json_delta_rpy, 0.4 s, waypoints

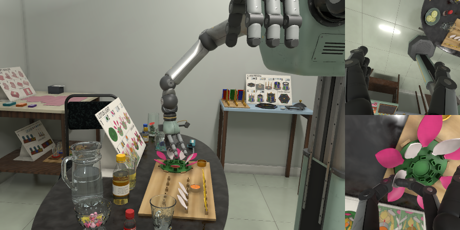R 357 -465 65, -6 7 -100, -31 95 9, 0, tips 0 -19 145, 23 101 130, 0 -5 134, -23 103 129. L 376 413 550, 0 0 -100, 0 -100 0, 126, tips 0 76 145, 23 -74 147, 0 -74 147, -23 -74 147. Base. Camera 537 823 530, -14 -97 -22, -99 13 3

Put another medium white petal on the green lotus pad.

{"right": {"position": {"x": 0.1, "y": -0.2, "z": 0.1}, "grip": 0.06, "thumb": {"thumb_x": 0.0, "thumb_y": -9.7, "thumb_z": -0.8}, "index": {"index_x": 0.0, "index_y": 1.4, "index_z": -1.4}, "middle": {"middle_x": 0.0, "middle_y": 3.0, "middle_z": 3.1}, "ring": {"ring_x": 0.0, "ring_y": -0.4, "ring_z": 0.0}}, "left": {"position": {"x": 0.1, "y": 0.0, "z": 0.0}, "rotation": {"roll": 0.0, "pitch": -0.1, "yaw": 0.0}}, "base": {"forward": 0.0, "left": 0.1, "turn_left": 0.0}}
